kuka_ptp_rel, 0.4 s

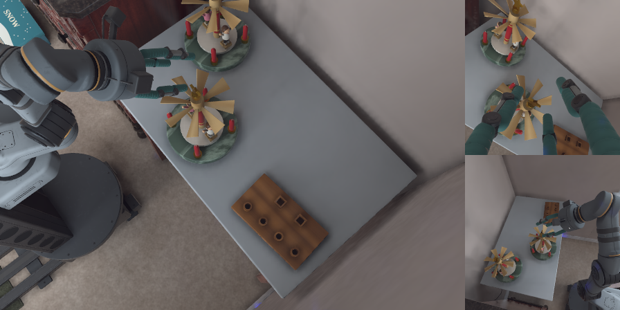R joints 20 47 3 53 -3 124 3, 500 -265 339, 69 -1 -72, 71 -12 69, 60. Torso joints 510. Camera 323 -652 1051, 20 23 -95, 77 -63 0

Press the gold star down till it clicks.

PTP_REL {A1 -2.16, A2 5.40, A3 1.07, A4 -3.52, A5 -1.96, A6 5.84, A7 33.51}
